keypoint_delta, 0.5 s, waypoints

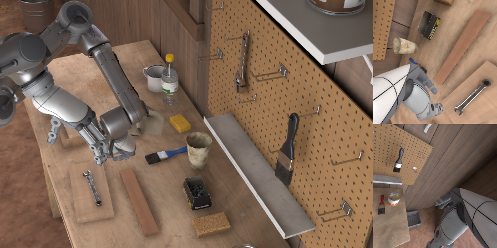R -213 861 968, 0 100 0, 92 0 -38, 104, tips 9 -10 133, 25 112 135, 7 113 135, -11 113 131. L -228 1382 1494, -59 75 30, -80 -50 -33, 13, tips 15 -30 134, 16 -72 136, 7 -47 79, -11 -44 71. Camera 1521, 1 64 77, 100 -1 0

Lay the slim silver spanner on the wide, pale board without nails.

done
